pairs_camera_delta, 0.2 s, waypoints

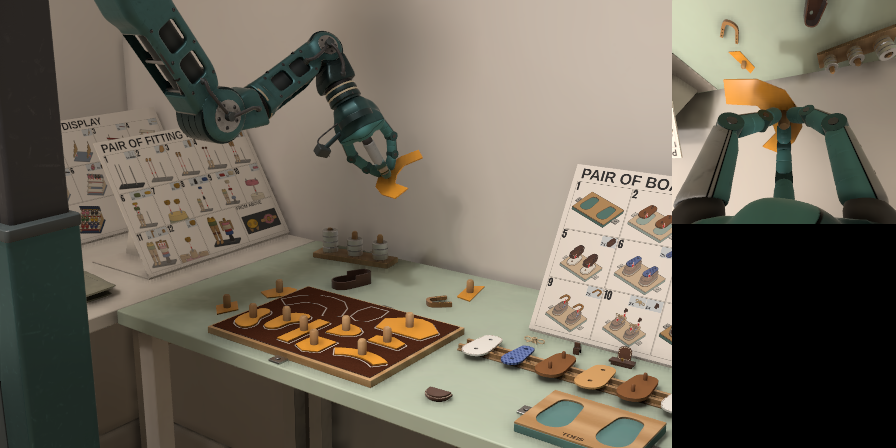R 89 -104 1683, 45 71 54, -18 -52 84, 9, tips 0 -12 151, 11 6 151, -12 7 151. Base. Camera 1349, -1 -96 -27

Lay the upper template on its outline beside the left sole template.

position x=-25 y=+32 z=-15 rotation rx=+14.5 ry=+16.5 rz=+7.0 grip=-9 thumb thumb_x=+0 thumb_y=+9 thumb_z=-5 index index_x=-9 index_y=-6 index_z=-5 middle middle_x=+10 middle_y=-6 middle_z=-5 | base forward=+0 left=+0 turn_left=+0.0
